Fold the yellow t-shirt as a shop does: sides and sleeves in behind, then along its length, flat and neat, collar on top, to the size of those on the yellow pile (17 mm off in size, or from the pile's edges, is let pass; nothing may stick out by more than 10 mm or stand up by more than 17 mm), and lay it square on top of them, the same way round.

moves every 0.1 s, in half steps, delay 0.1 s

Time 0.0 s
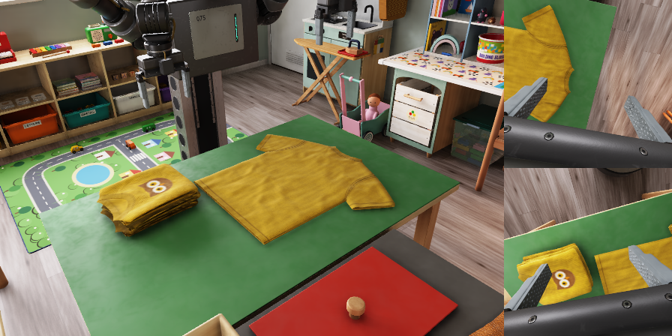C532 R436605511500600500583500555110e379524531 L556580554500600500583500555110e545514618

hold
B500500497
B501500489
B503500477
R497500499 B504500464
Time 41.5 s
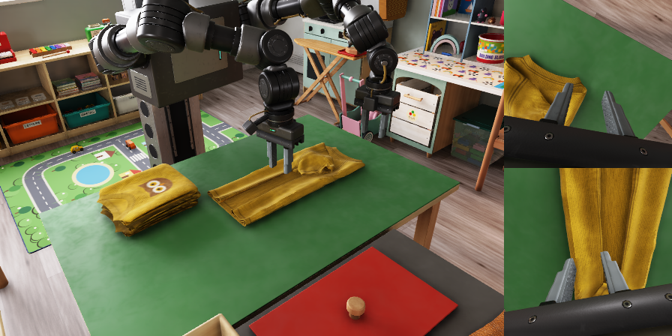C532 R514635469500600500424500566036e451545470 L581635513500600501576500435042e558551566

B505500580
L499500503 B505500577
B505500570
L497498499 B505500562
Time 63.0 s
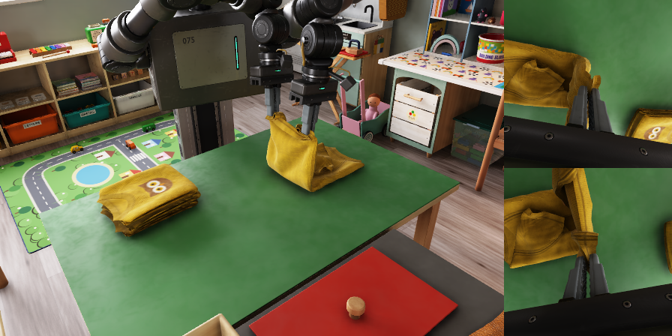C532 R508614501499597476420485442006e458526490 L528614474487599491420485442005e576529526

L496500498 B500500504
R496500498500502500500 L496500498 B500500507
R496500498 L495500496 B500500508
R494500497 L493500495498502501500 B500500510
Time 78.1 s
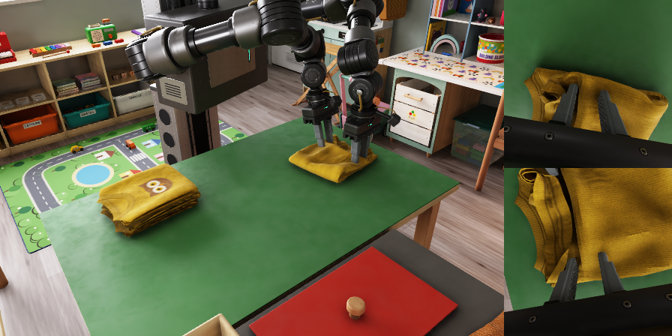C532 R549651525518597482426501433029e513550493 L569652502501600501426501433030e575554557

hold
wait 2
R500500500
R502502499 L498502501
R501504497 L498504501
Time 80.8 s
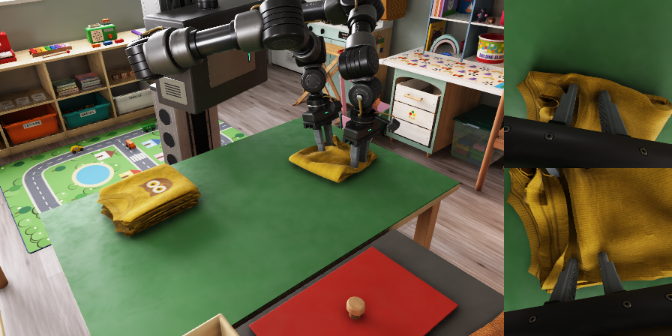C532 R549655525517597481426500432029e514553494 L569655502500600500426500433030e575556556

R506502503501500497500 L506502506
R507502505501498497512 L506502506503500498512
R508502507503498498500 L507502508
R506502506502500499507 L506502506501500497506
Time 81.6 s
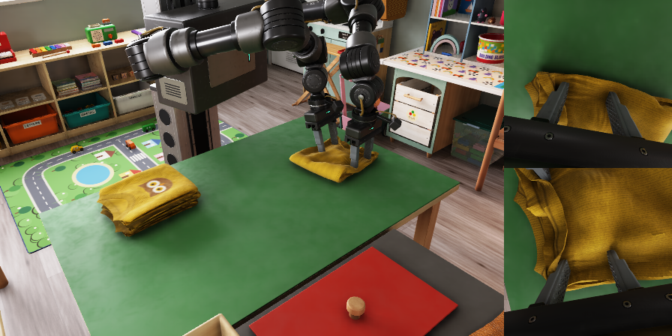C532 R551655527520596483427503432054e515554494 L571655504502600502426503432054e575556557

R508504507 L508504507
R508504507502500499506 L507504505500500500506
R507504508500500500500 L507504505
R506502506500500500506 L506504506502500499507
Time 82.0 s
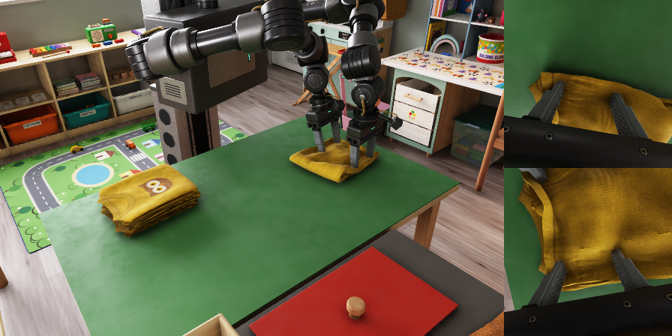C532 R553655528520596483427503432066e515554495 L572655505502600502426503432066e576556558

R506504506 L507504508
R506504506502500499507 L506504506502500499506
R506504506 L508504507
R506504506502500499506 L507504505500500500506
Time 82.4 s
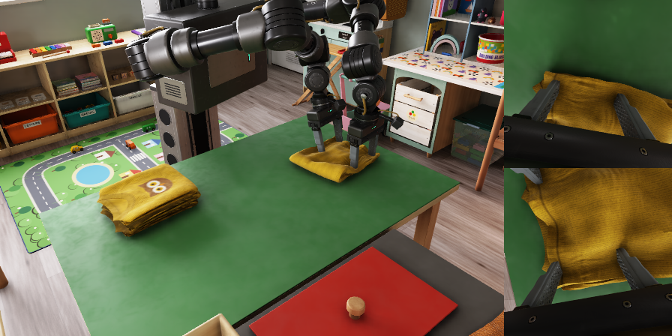C532 R554655529520596483427503432078e515554497 L573655506502600502426503432078e577556558

R508504507 L508504507
R507504508500500500506 L507504505502500499506
R507502508 L508504507
R506504506502500499506 L507504505501500497506
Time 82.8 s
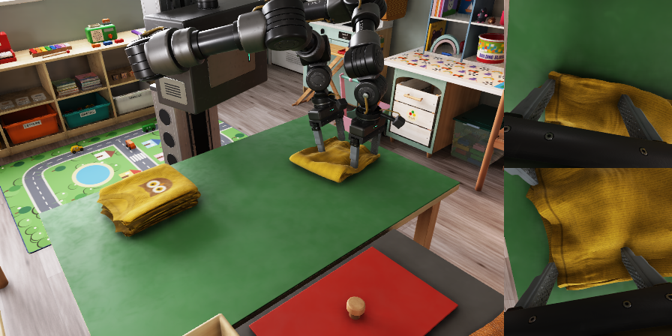C532 R555655530520596482427502432090e516555498 L574655507502600502426503432090e578556560

R506504503 L506504506
hold
R501502502 L503504501502500499500
hold
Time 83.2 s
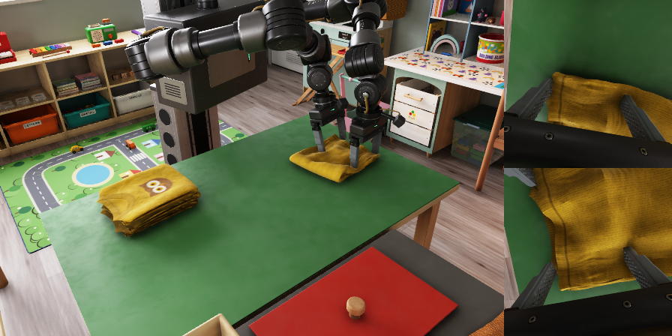C532 R555655530520596482427503432096e516555499 L574655507502600502426503432096e579555560

R501504502
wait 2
R503496501 L503498501
R503490501 L503490501
R501480502 L501480502
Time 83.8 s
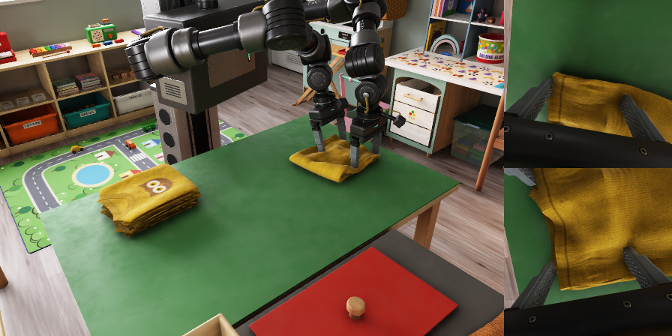C532 R555655531520596482427503432096e516555499 L575655507502600502426503432096e578555560

R497474499 L500474500
R494464497 L496466498
R489462493 L492462493
R480466486501500502500 L482464485
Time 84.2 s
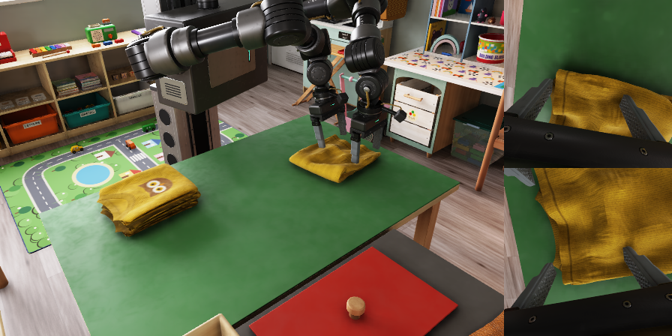C532 R555650530520596483427503432096e515551497 L575650508503600502426504432096e578552561

R470474480502500503460 L475472480500500500460
R464482477502500503460 L469482474498500501460
R462490473502500503460 L465490471498500501460
R459496473502500503460 L464494470499500503460
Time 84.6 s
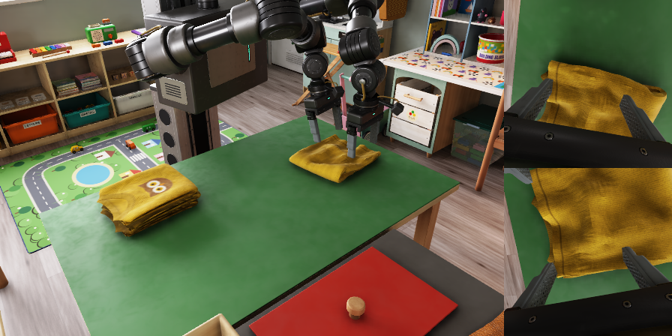C532 R550644527519597484427503432086e512546492 L570645504503600502427503432090e575549559

R459500473502500503470 L464498470501500502466
R459500473502500503500 L464500470
R459502473 L463502471
R457504474500500504500e483492470 L463502471498500501500
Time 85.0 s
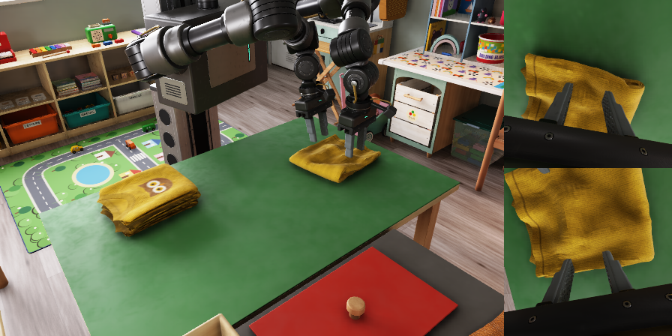C532 R542644522517597485427503432042e508545484 L563644498502600502426503432042e570550554

R460506474500500504500 L464504470
R463506475 L465506471
R463506475502500503500 L466508473
R466508478 L471508477498500501500
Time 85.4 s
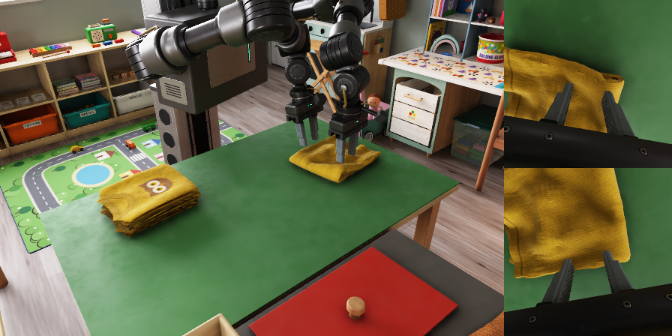C532 R534645517515598486427501432042e505544479 L556645492501600501426502432042e564551548

R471508482 L477508481
R480510489501500502500 L483508487
R487510494 L488508491
L494506494
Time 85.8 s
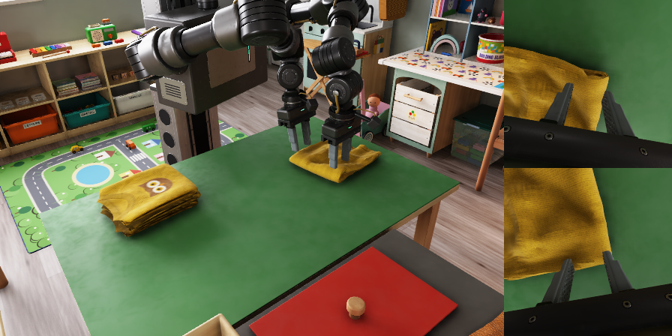C532 R528646513514598487427501432042e503545474 L551646488501600501426501432042e560553545

R499502498
hold
hold
hold
R500502500 L501504502
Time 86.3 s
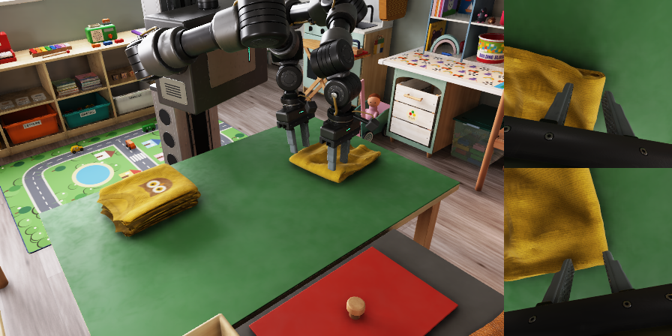C532 R528647512513598487427501432042e503546473 L551647487501600501426501432042e560554544

R499506498 L501508502
R499512498498500501500 L501512502
R499516498 L501516502
R500518500 L503518501
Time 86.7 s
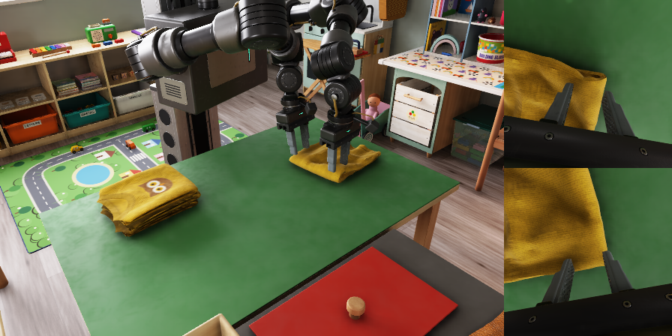C532 R528649512513598487427500432042e503547473 L551649488501600501426501432042e560555544

R499518498 L504518502498500501500
R499516498 L503516501
R499516498 L501516502
R500512500 L501514502
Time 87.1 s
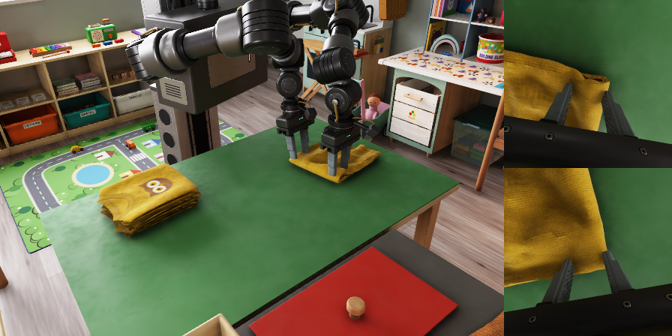C532 R528652512513598486427500432042e504550473 L551652488500600500426500432042e561557544

R500510500 L501510502
R500506500498500501500 L501506502
hold
R500500500
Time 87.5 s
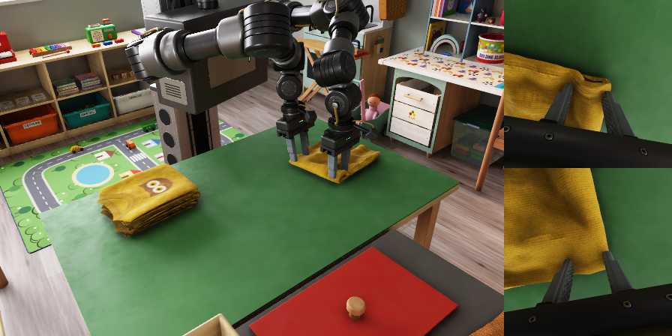C532 R528654512512598486427500432042e505552473 L551654488500600500426500432042e562559544

hold
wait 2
R500502500 L502502499
R500504500 L502504499
R502506499 L500506500
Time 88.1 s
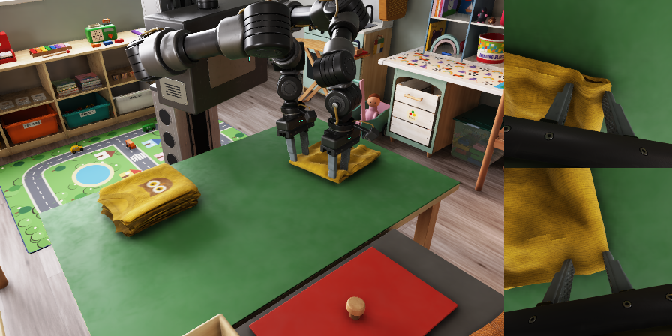C532 R528654512512598486427499432042e505552473 L552654488500600500426500432042e562559544

R502506499
R500506500 L500504500
R500506500 L500504500
R500506500
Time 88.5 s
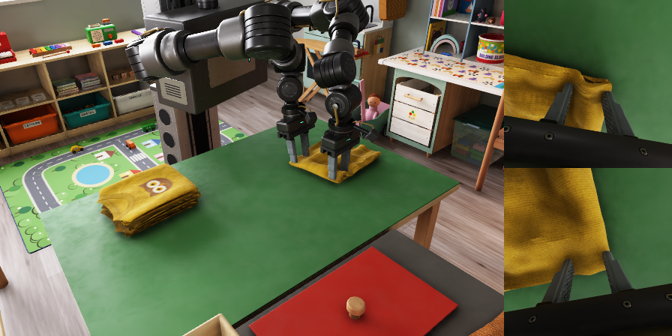C532 R528655512512598486427499432042e505553473 L552655488500600500426500432042e562559544

L500504500
L500506500
R502504499
hold
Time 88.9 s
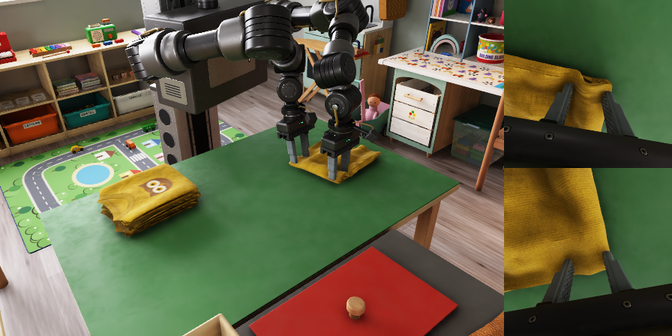C532 R528655512512598486427499432042e505553473 L551655488500600500426500432042e562560544

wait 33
R500506500 L500506500
hold
hold
L501506502
R503506501 L504508502
R505506501500500500493 L505506504501500502493
R506506503 L506506506
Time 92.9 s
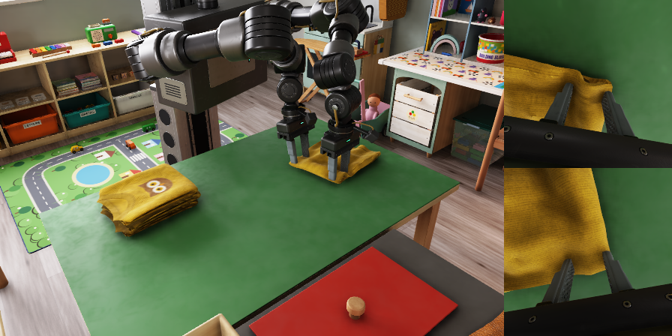C532 R528656512512598486427499432042e505553473 L552656488500600500426500432042e562560544

R507506505500500500490 L507506505500500500490
R507506505 L506508506
R506506503502500499493 L505506504500500500492
R507506505 L507508505
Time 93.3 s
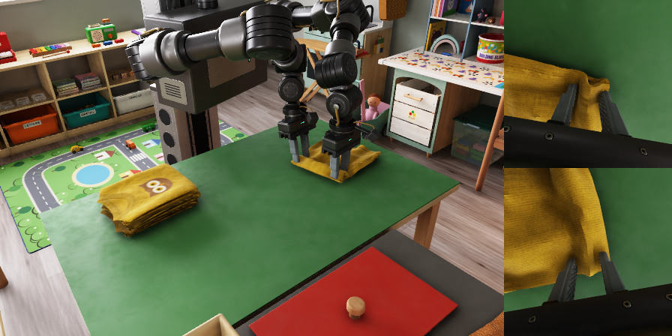C532 R529656512513598485427499432026e506554474 L552656489500600500426500432026e563560545

R507506505500500500495 L506508503501500502496
R506506506 L507508505
R506506506500500500494 L506506506500500500494
R507506505 L508508507
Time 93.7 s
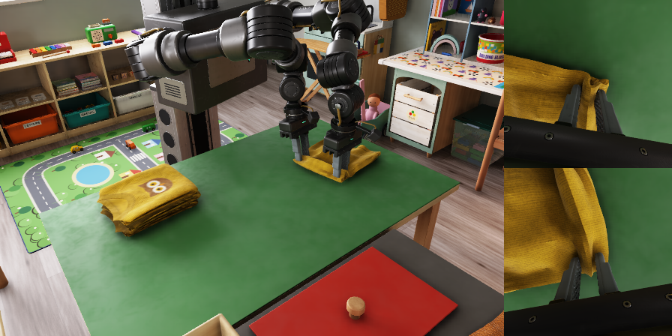C532 R530655513513598485427499432016e507554475 L553656490500600500427500432017e564560546

R506506503501500502492 L507508505500500500492
R504508502501500502492 L505508504500500500492
R503508501500502500495 L504508502500500500495
R503506501502502499495 L503508501502500499495
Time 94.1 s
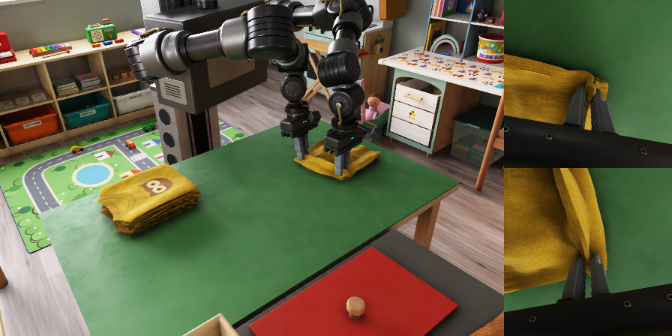C532 R530655514512598485426499432007e507554476 L554655491500600499426499432008e565560547

R503506501502500499500
hold
hold
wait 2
L503506501
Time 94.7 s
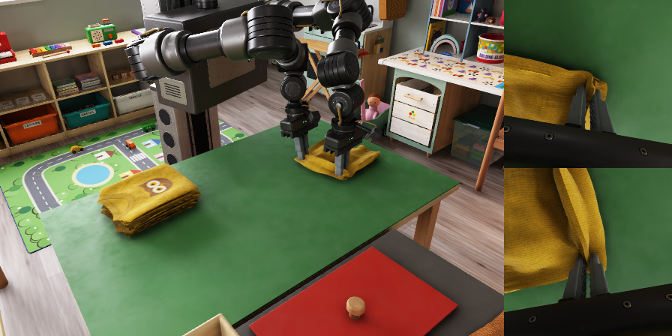C532 R530655514513598486426500432007e507554476 L554655491500600500426500432008e564560546

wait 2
R501502502 L504504502
R503498501 L504498502
R502492499 L503490501
R502484499 L500484500
R500478500 L500478500
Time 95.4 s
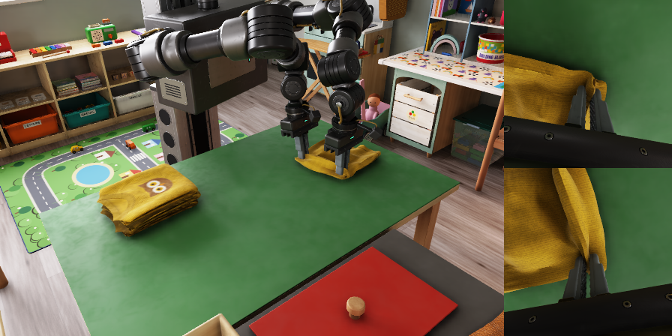C532 R531655514513598486426500432007e507553476 L554655491500600500426500432008e565559547

R500474500 L500474500
R498474501 L500474500
R500474500 L500474500
R500474500 L500476500
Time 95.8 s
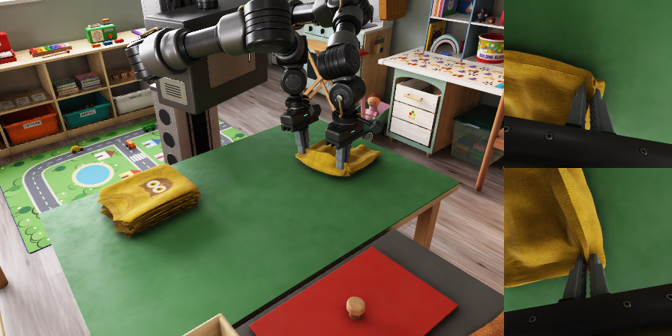C532 R531650514513598486426500432007e505549475 L554650491500600500427500432008e564556547

R500476500 L500476500
R498482501 L498482501
R500488500 L500486500
hold
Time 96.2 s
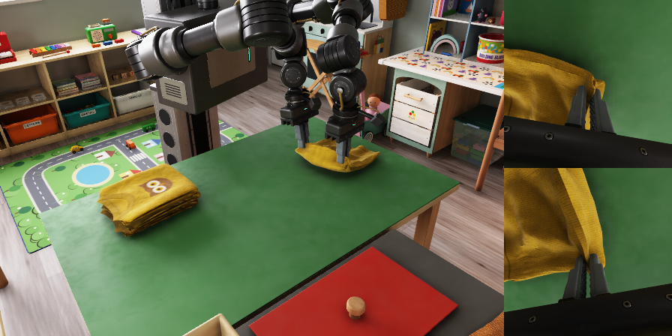C532 R531645514513598486426500432007e504546475 L554645491500600500427500432008e564553548

hold
hold
R501498502
R501494502 L498494501
R500488500 L498490501
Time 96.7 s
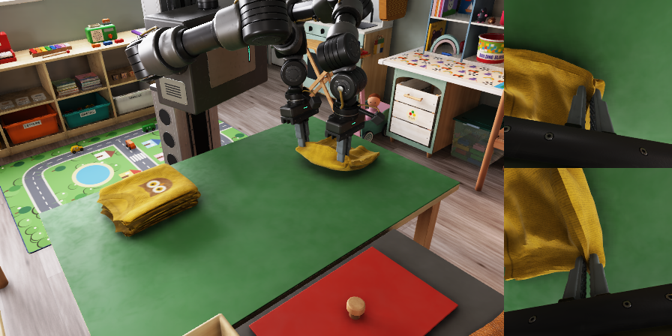C532 R531645514513598486426500432007e504545475 L554645491500600500426500432008e564552548

R498484501 L500484500
R498480501 L500480500
R498476501 L500474500
R500472500 L498470501501500502500
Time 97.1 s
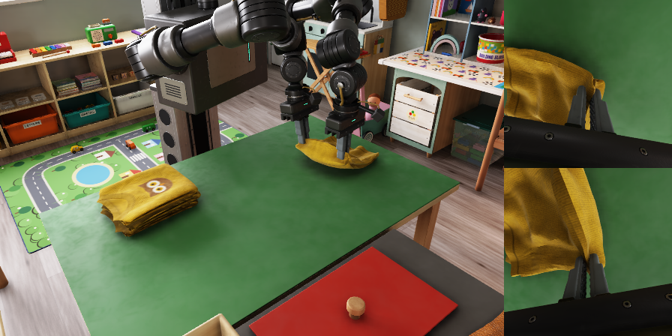C532 R531642514513598486426500432007e503543475 L554642491500600500426500432008e564550548

R500466500 L497466499
R497462499 L496462498
R496460498500498500500 L495460499
R495458499 L495458499500498500500
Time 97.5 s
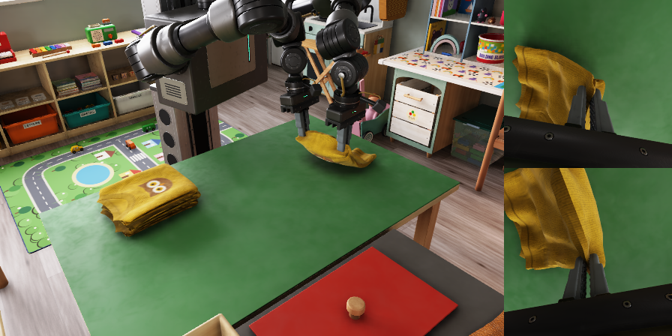C532 R531635514513598486426500432007e500538475 L554635491500600500426500432008e563546549

R496458500e480462502 L495458499
R496458500 L494458497
R495458499 L494458497
R492458498 L491458496
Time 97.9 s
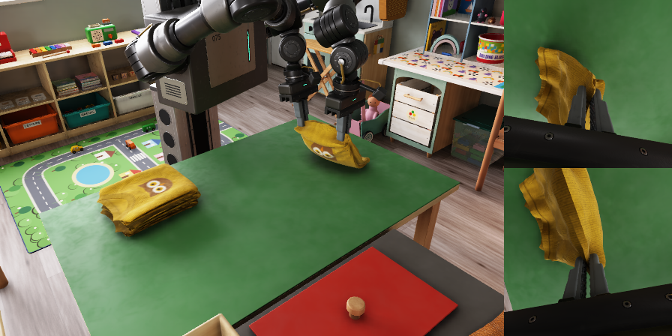C532 R530627514513598486427500432007e496531475 L553627490500600500427500432008e561541550

R491458496 L491458496
R492458498 L489458497
R489458497e469458506 L491458496
R489460497e463448512 L488460495
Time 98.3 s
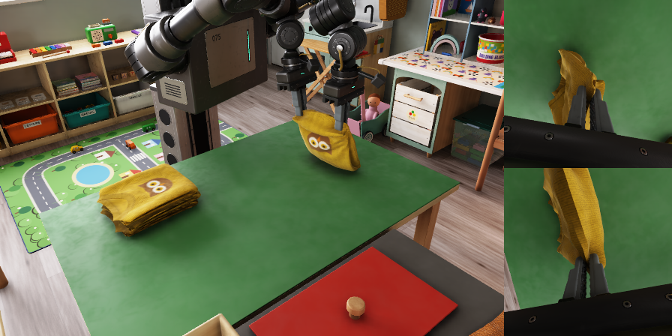C532 R528619513513598486427500432007e492526474 L551619489500600500427500432008e558536551

R486460496500498500500e464454509 L487460494
R486462496e470468501 L485462495500498500500e474470503
R488466495 L487466494e473468506
R490472494 L488470495e475472505
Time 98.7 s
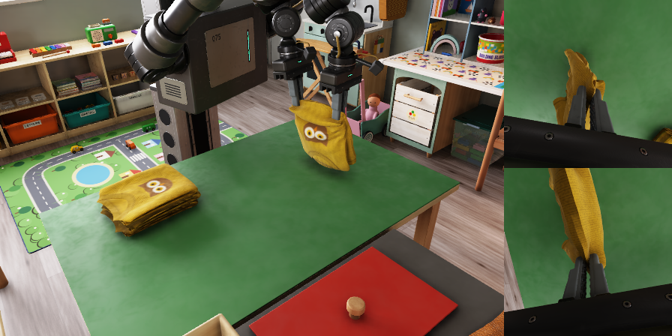C532 R526611513513598486428500431007e485517475 L549611488499600500427500431008e553531551

R491476496 L488476495
R491478496 L491478496
R492484498 L492484498
R494488497 L495488499
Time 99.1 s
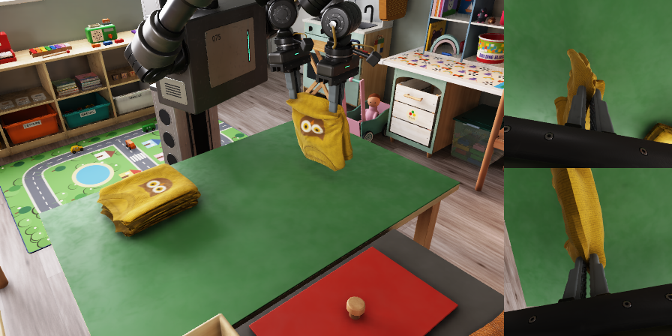C532 R524606512513598486428500431007e481514475 L546606488499600500428500431008e549527551

L496492498
hold
L500500500
hold
